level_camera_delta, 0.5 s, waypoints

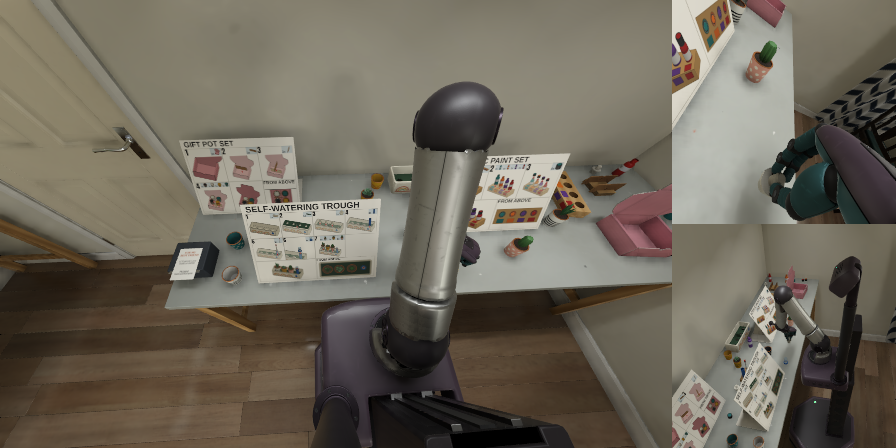R 404 695 321, 0 100 0, 96 0 -27, 8, tips 15 34 124, 23 58 125, 6 56 125, -10 42 56, -22 42 51. Base. Camera 1589, 0 84 55, 100 0 0

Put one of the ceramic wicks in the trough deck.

R397376634500464499492t501512497i498493497m500493497r500500500l501499501
